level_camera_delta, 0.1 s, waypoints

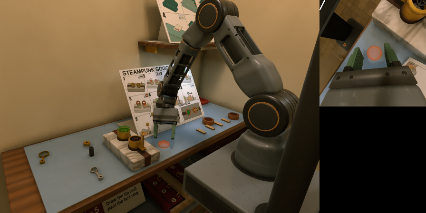R 29 383 683, -5 77 -64, -100 0 8, 56. Base. Camera 1291, 1 36 93, 100 -3 0

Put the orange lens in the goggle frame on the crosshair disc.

R498511494 B500500500
